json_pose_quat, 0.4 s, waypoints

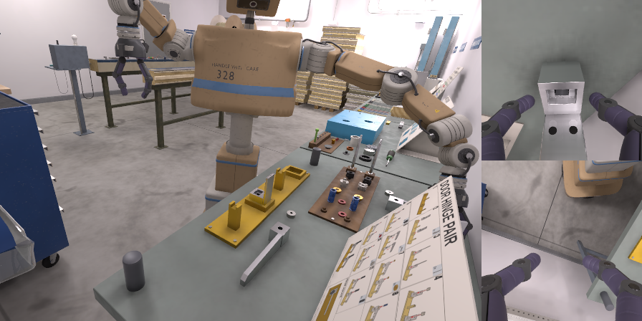R 357 -290 1147, 0 0 -100, 12 99 0, 50, tips 0 -34 146, 0 33 147. L 456 644 857, 34 1 -94, -3 100 0, 65, tips 0 41 146, 0 -40 147. Base. Camera 1093 136 1311, -90 -10 -42, -15 99 8
{"right": {"position": [0.357, -0.290, 1.147], "rotation": [0.000, -0.059, -0.998, 0.001], "gripper": 0.050, "thumb": [0.000, -0.034, 0.146], "index": [0.000, 0.033, 0.147]}, "left": {"position": [0.456, 0.644, 0.857], "rotation": [0.174, -0.018, 0.985, 0.001], "gripper": 0.065, "thumb": [0.000, 0.041, 0.146], "index": [0.000, -0.040, 0.147]}, "base": [0.000, 0.000, 0.000]}

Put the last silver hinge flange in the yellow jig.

{"left": {"gripper": 0.051, "thumb": [0.000, 0.033, 0.146], "index": [0.000, -0.033, 0.147]}}
